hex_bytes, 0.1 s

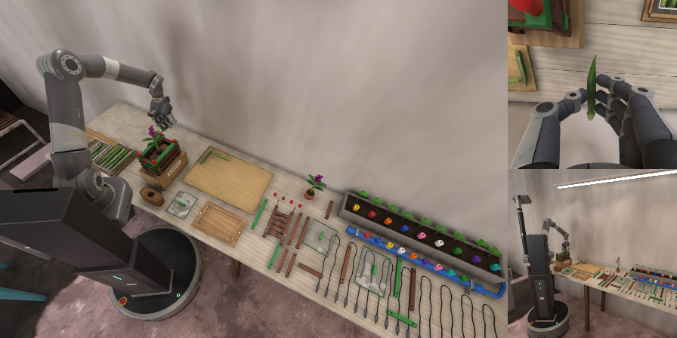R -445 962 993, 0 100 0, -90 1 43, 11, tips 0 -19 176, 30 15 178, 0 15 178, -30 16 178. Base. Camera 1139, 5 81 58, 100 -6 0

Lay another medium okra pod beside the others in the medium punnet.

8859568217FA8057F2FFF800800800800800800800800800800800800800800800
